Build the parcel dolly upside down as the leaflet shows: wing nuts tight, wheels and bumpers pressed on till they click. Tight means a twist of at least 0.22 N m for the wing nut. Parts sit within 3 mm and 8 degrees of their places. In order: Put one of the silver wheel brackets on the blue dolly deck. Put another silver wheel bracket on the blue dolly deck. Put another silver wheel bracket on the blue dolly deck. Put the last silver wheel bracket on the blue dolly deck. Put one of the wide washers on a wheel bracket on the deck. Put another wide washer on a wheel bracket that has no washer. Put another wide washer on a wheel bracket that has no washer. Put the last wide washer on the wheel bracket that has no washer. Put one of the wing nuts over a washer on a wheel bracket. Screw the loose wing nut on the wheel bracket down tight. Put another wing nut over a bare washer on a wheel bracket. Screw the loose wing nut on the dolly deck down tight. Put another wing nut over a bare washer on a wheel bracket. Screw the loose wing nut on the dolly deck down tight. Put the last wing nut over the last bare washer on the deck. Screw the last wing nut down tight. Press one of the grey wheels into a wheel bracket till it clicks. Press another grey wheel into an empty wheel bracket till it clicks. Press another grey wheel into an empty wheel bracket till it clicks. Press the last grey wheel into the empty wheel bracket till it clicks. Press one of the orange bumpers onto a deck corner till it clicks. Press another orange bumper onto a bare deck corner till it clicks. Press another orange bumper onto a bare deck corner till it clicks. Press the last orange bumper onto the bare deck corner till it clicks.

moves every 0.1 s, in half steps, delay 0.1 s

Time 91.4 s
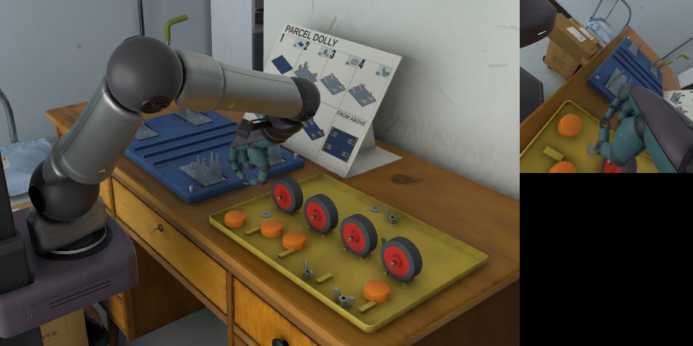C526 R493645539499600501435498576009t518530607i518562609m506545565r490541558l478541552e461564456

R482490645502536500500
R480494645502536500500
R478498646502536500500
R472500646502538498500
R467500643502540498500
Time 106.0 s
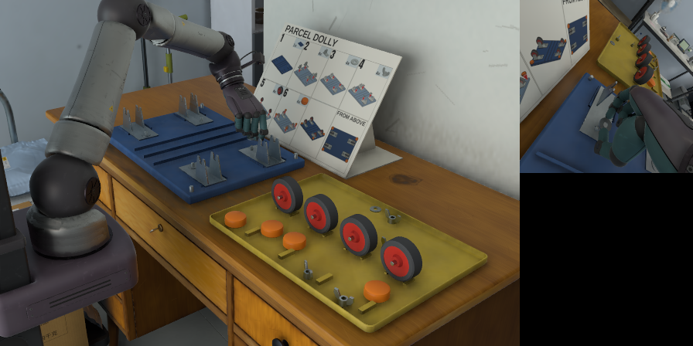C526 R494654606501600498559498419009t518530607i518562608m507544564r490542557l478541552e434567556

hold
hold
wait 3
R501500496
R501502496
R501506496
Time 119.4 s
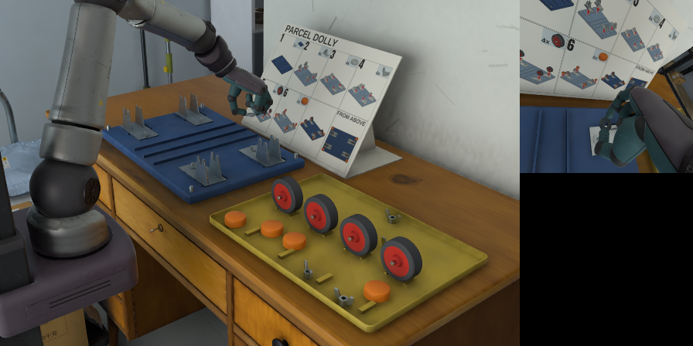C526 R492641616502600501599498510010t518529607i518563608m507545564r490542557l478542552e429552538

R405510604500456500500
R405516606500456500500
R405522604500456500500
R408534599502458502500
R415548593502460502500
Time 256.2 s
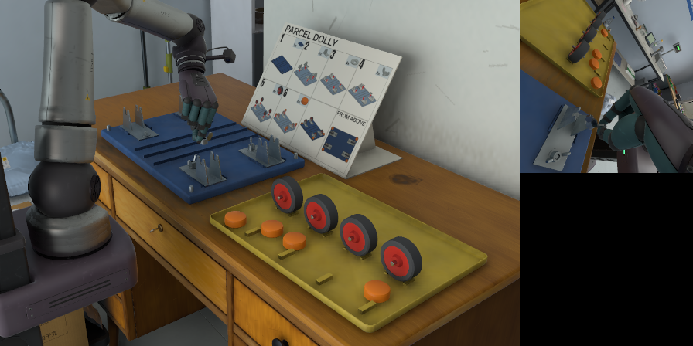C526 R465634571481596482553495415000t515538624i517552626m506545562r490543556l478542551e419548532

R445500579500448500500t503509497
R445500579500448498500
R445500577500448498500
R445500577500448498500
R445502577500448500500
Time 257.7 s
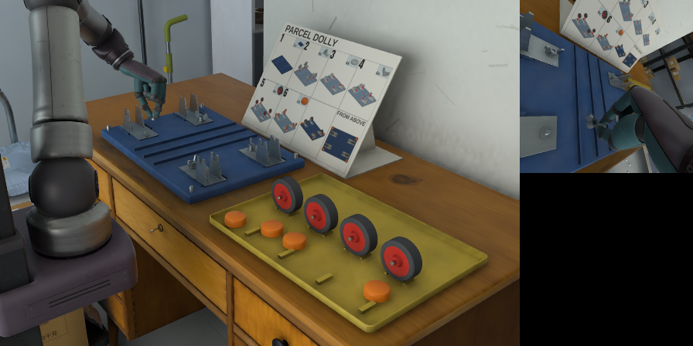C526 R434640618509596474600493506000t516538624i517552626m506545562r490543556l478542551e406556545

R465560548502466498500e492526531
R476554529502478500500
R488534513502488500500
hold
R498504500
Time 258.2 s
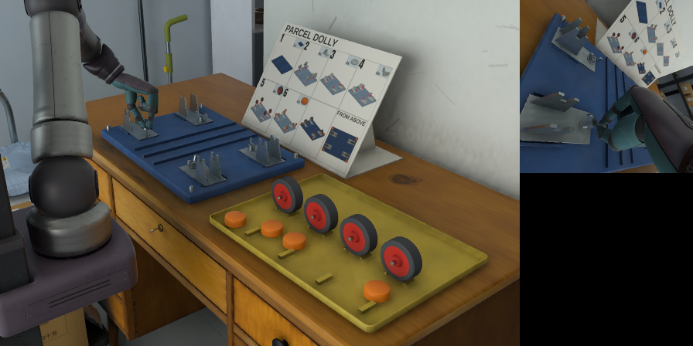C526 R428650626514596477596492525000t516538624i517552626m506545562r490543556l478542551e404560550

hold
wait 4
R501496496
hold
hold
R501498496
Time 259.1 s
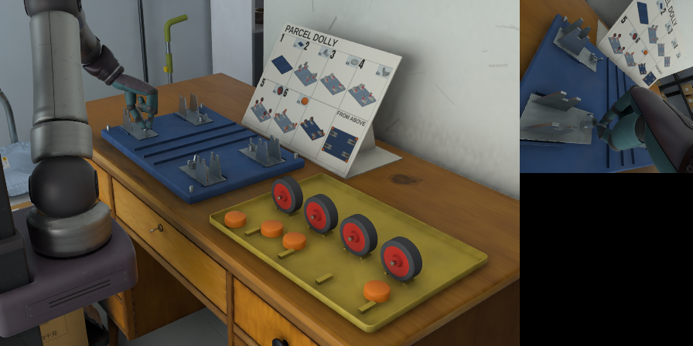C526 R428650626514596477596492526000t516538624i517552626m506545562r490543556l478542551e404560550

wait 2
R501500496502500500500
R499500494508500499500
R497502492510500499500
R497506492
R499510496
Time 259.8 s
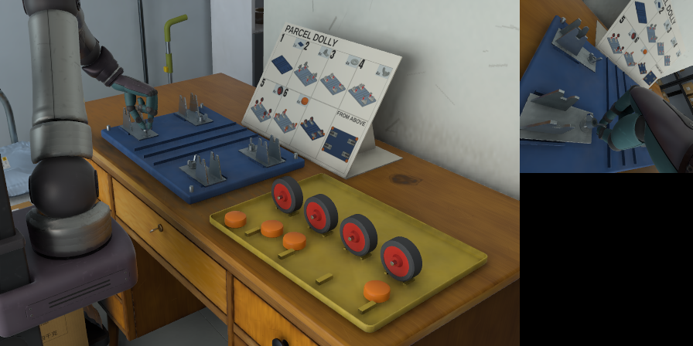C526 R428650626514597481596491525000t516538624i517552626m506545562r490543556l478542551e404559549

R500514498
R500512498502500500500
hold
R500498498500500500500
hold
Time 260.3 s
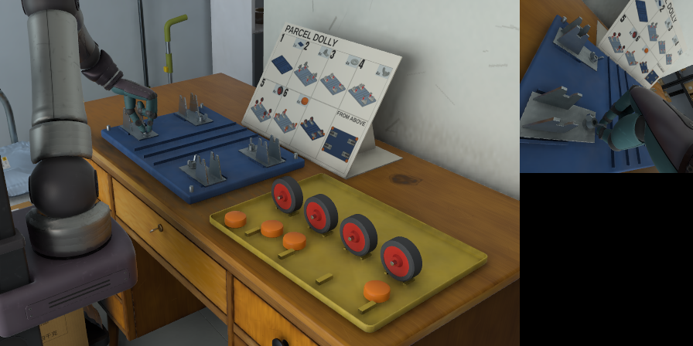C526 R428652626515597482596490525000t516538624i517552625m506545562r490543556l478542551e403559549

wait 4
Rt501509498
Rt501504499i501496499
Rt500500499i500501500
Rt500498500i499502500
Rt500496500i499504500
Rt500488500i498516499m500499503r500498502l500499502
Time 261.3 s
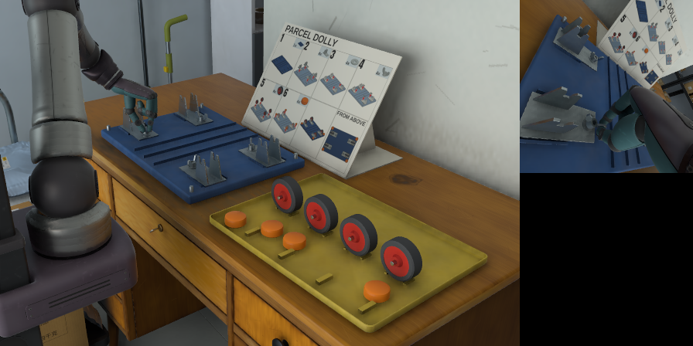C526 R428652626515597482596490525000t515536624i516553626m506545562r490543556l478542551e403559549

Rt500481500i499521499m500499504r500499504l501498503
Rt500488500i499516500m500499508r500497504l501497504
Rm500500505r500499506l501499505
Rm500500506r500500504
Rm500500504r500500504l500500503
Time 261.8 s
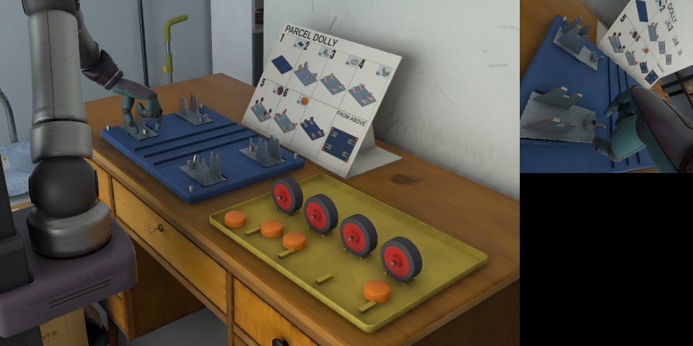C526 R428652626515597481596490525024t515520624i515574625m507544570r490540561l479539556e403559549

R489498494497496506500r500500502
R473498490490490515500m500500502r500500502l500500501
R469486490488482516500
R481470493490478511500
R473466508495474505500
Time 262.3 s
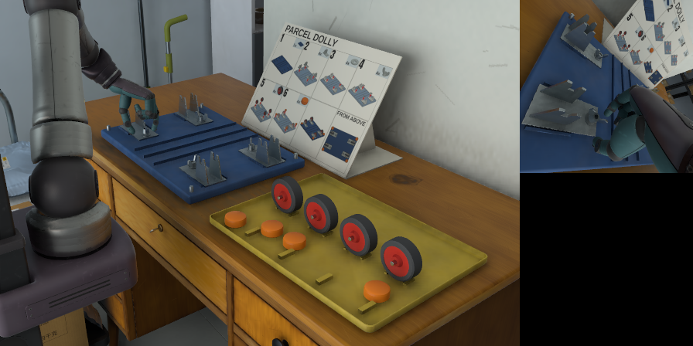C526 R425652625510597478595497530024t515520624i515574626m507543574r490541565l478539559e404558548

R452474526498474502500
R443496531498474500500
R457522520500474500500
R488530513500474500500
R523522511500474500500
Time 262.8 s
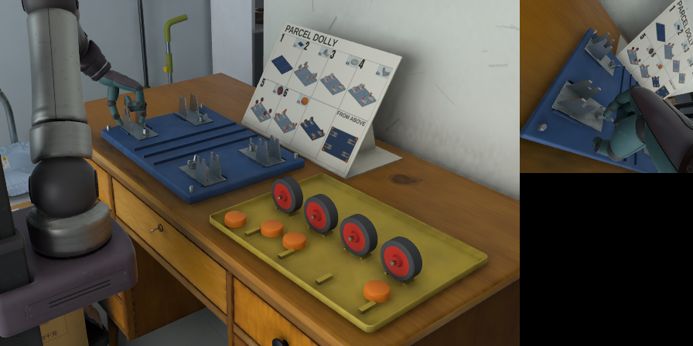C526 R417649629512597478589500546024t515520624i515574626m507543574r490541566l478539559e404558547

R542510506500474500500
R551504495502474500500
R547502478502474500500i500504500
R539500463500474500500i500505500
R525500451500474500500i499506500
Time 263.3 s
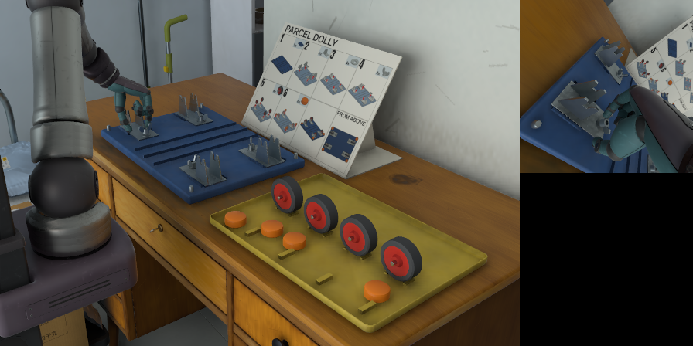C526 R423652629516597480579500561023t515520624i516570625m507543574r490541566l478539559e407555545

R507500446500474500500i499504500
R489500450500474500500
R473500458500474500500i499499500
R463498473500474500500i499497500
R459498488500474500500i500495500
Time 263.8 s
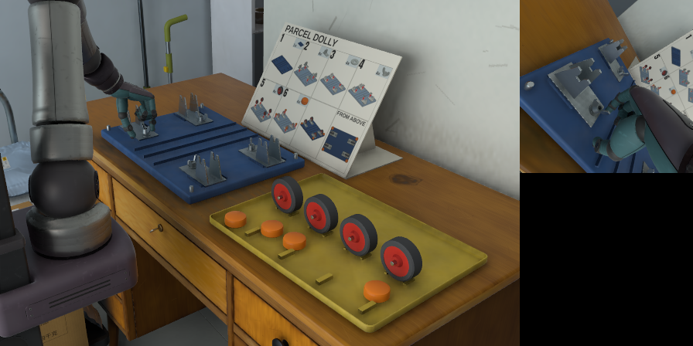C526 R425652621519597484566499575027t515520624i515580625m507543574r490541566l478539559e409550536

R461498507500474500500i501493500
R467500522500472500500i501492500
R479500536500472500500i502492500
R497500540500472500500
R515500538500472500500i502497500
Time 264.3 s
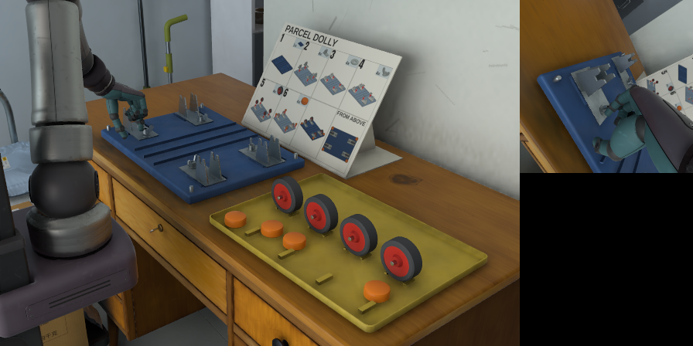C526 R419652622522597487552499585024t515519624i514573625m507543574r490541566l478539559e409549534

R534500529500472502500i501501500
R546500514502472502500i501503500
R551498499502474500500i500505501
R549498480502474500500i499507501
R545498466500474500500i498508501
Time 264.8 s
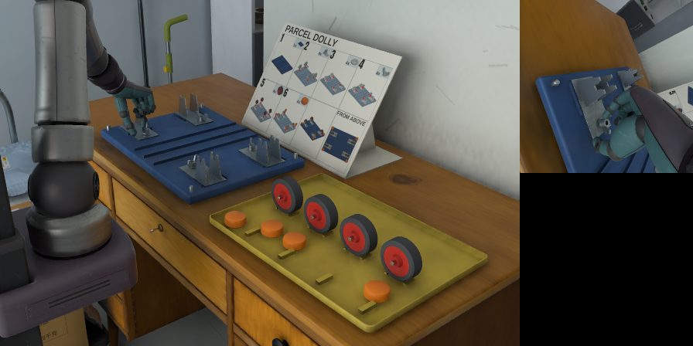C526 R424653628524597492535500594021t515520624i517568625m507543574r490541566l478539559e413549534

R530500456500474500500i498505500
R515500450500474500500
R495500451500474500500i499499500
R479500459500474500500i499497500
R467500473500474500500i500495500
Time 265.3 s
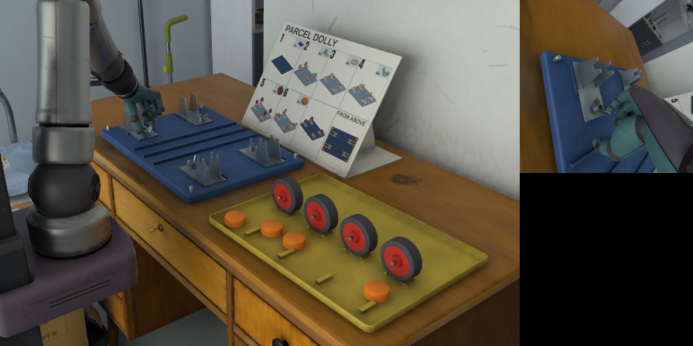C526 R429653621525597496517499598027t515520624i515580626m507543574r490541566l478539559e417545527

R461500491500474500500i501493499
R463500507500474500500i502491499
R465500523500472500500
R479500536500472500500i502493500
R494500542500472500500
